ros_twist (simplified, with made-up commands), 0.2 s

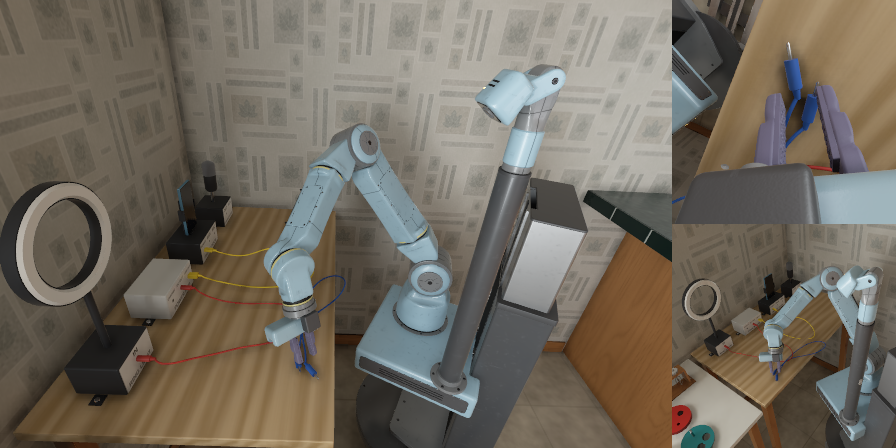R 221 394 46, -35 16 -92, 41 91 0, 24. Base. Camera -25 825 631, 37 -79 -49, -89 -45 5

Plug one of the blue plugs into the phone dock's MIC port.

twist: {linear: {x: -0.047, y: 0.020, z: -0.085}, angular: {x: 0.03, y: -0.01, z: -0.04}}
gripper: {position: 0.024}
cmd_vel: {linear: {x: 0.000, y: 0.000}, angular: {z: 0.00}}
